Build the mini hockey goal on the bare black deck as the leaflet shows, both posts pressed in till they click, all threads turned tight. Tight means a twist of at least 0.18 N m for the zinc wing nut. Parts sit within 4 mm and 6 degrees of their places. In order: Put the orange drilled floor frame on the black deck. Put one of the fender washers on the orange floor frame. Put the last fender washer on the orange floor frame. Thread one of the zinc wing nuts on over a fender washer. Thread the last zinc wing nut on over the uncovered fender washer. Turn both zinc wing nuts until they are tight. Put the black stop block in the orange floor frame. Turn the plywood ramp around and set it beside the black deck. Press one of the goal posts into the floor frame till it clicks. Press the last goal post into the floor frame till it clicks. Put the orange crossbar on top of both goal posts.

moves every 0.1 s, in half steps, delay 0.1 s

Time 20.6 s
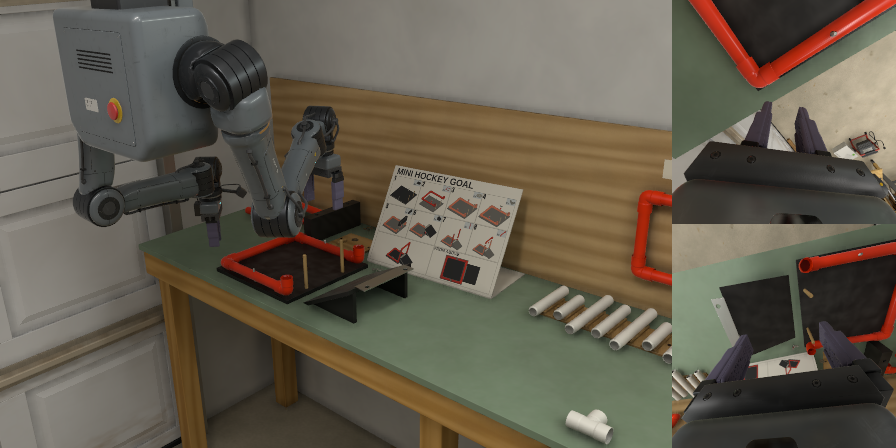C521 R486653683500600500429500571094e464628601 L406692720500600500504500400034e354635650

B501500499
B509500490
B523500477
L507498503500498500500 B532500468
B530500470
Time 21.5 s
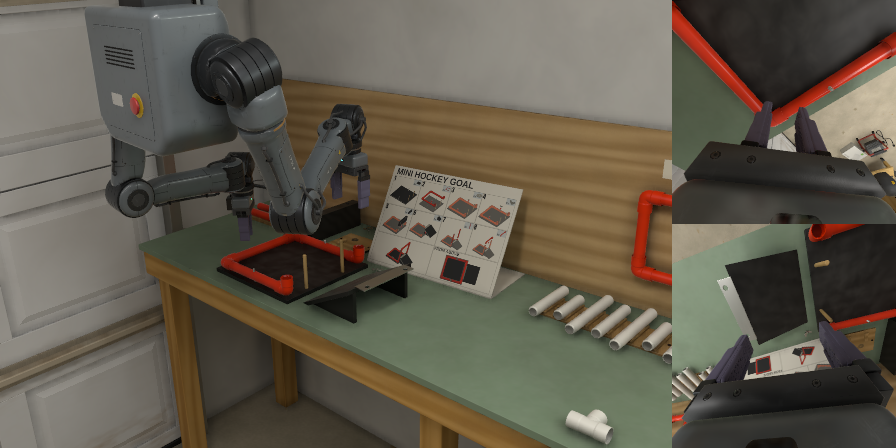C521 R503653684500600500437500577094e473628605 L428692728500600500495500400034e368635665

B531503474
B522502481
B511501491
B514502490
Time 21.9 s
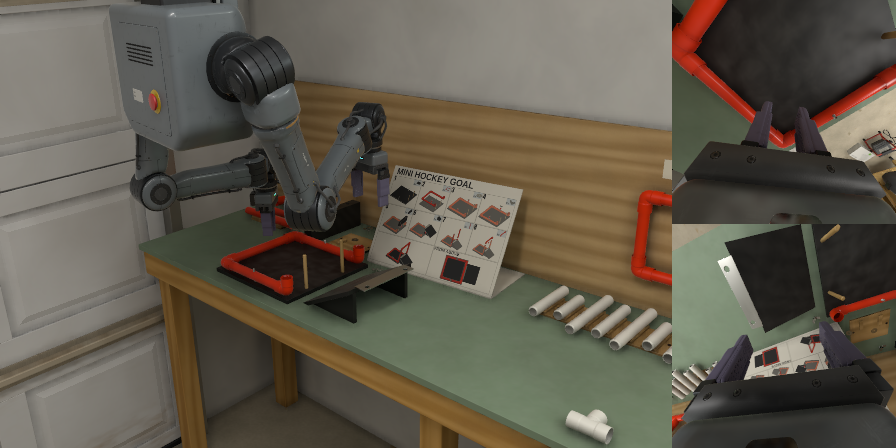C521 R517652686500600500442500582094e481628608 L445692736500600500489500401034e380635676

B526504483
B532505479
B526505483
B514503491
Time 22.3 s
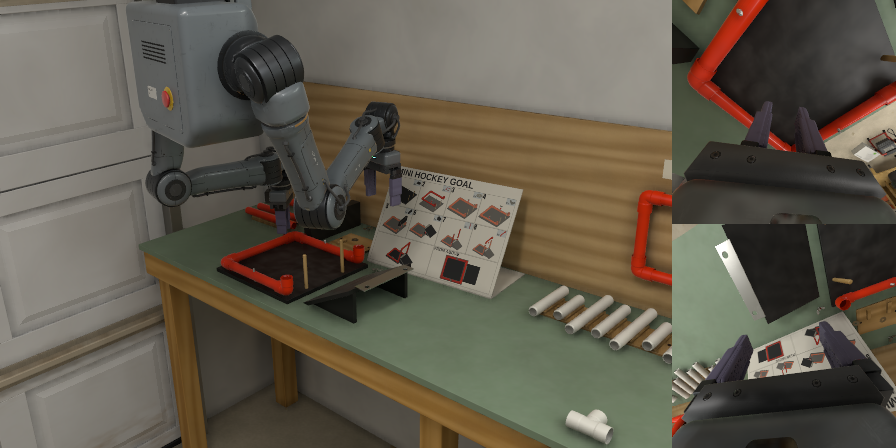C521 R527652688500600500446500584094e487628612 L457692741500600500484500401034e390635684

B512502494
B521504489
B530507485
B529506486
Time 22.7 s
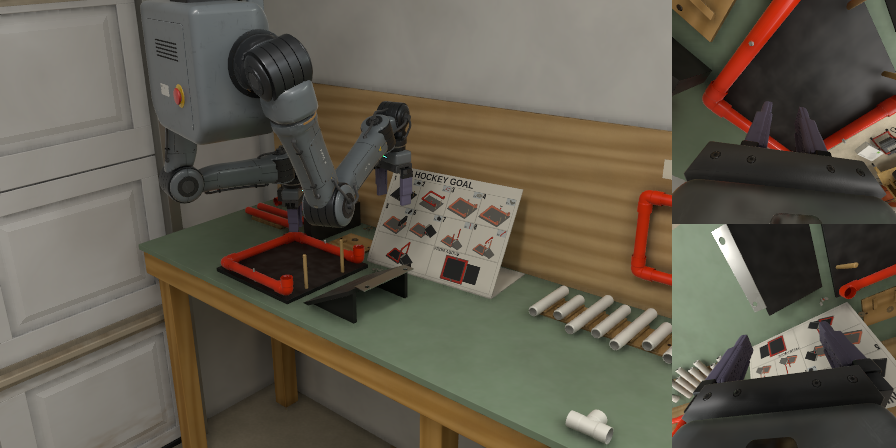C521 R533653690500600500448500586094e493628616 L464692744500600500481500402034e397635690

B517504492
B511503496
B518505494
B528507490
